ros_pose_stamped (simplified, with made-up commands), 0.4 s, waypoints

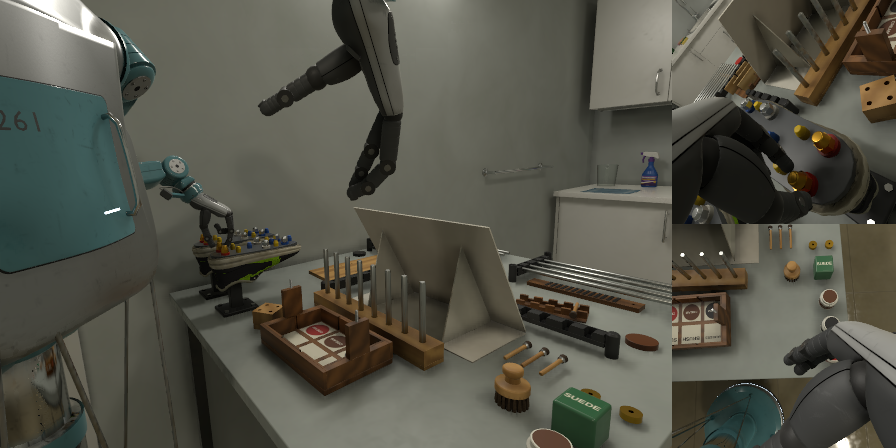R 412 -6 423, -72 23 -66, 69 19 -70, 96, tips 15 -12 123, 21 106 124, 4 106 125. L 28 567 190, 0 0 -100, -95 -31 0, 12, tips 15 -28 124, 15 -66 125, 7 -44 74. Base. Camera 482 -394 416, -13 97 -18, 99 13 -4
right_pose: {position: {x: 0.4122, y: -0.0059, z: 0.4234}, orientation: {x: -0.612, y: -0.673, z: 0.173, w: 0.377}}
right_gripper: {position: 0.0960}
right_thumb: {thumb_x: 0.0150, thumb_y: -0.0121, thumb_z: 0.1231}
right_index: {index_x: 0.0212, index_y: 0.1057, index_z: 0.1242}
right_middle: {middle_x: 0.0040, middle_y: 0.1063, middle_z: 0.1253}
left_pose: {position: {x: 0.0283, y: 0.5667, z: 0.1904}, orientation: {x: 0.809, y: -0.587, z: -0.002, w: 0.001}}
left_gripper: {position: 0.0123}
left_thumb: {thumb_x: 0.0153, thumb_y: -0.0277, thumb_z: 0.1243}
left_index: {index_x: 0.0155, index_y: -0.0662, index_z: 0.1252}
left_middle: {middle_x: 0.0065, middle_y: -0.0437, middle_z: 0.0743}
base: {forward: 0.0000, left: 0.0000, turn_left: 0.000}

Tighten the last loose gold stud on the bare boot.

right_pose: {position: {x: 0.4125, y: -0.0059, z: 0.4233}, orientation: {x: -0.612, y: -0.673, z: 0.173, w: 0.378}}
right_thumb: {thumb_x: 0.0150, thumb_y: -0.0120, thumb_z: 0.1231}
right_index: {index_x: 0.0212, index_y: 0.1056, index_z: 0.1243}
left_pose: {position: {x: 0.0280, y: 0.5648, z: 0.1904}, orientation: {x: 0.983, y: -0.184, z: -0.001, w: 0.003}}
left_thumb: {thumb_x: 0.0152, thumb_y: -0.0278, thumb_z: 0.1243}
left_index: {index_x: 0.0154, index_y: -0.0662, index_z: 0.1252}
left_middle: {middle_x: 0.0057, middle_y: -0.0439, middle_z: 0.0736}
base: {forward: -0.0001, left: 0.0000, turn_left: 0.000}
